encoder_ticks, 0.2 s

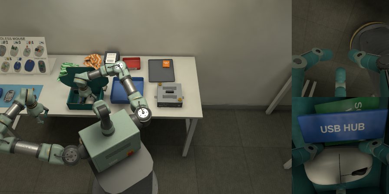R joints 98 14 -106 86 -108 92 -65, 524 -30 19, 0 -1 -100, 31 -95 1, 70, tips 0 -38 146, 36 20 146, -42 26 147. L joints 123 55 -108 113 -106 112 -57, 428 292 173, 0 0 -100, 25 -97 0, 29, tips 0 23 146, 20 -11 147, -20 -11 147. Torso joints 248. Base. Camera -576 140 1413, 51 -31 -80, -53 -85 -1
3167,2203,841,3026,817,3094,1308,70,0,-38,146,36,20,146,-42,26,147,3451,2675,814,3328,840,3323,1396,29,0,23,146,20,-11,147,-20,-11,147,248,0,0,2048

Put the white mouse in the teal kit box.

3166,2203,841,3026,816,3092,1309,75,0,-42,146,38,22,146,-44,27,147,3451,2675,814,3328,840,3323,1396,30,0,23,147,20,-11,147,-20,-11,147,248,0,0,2048
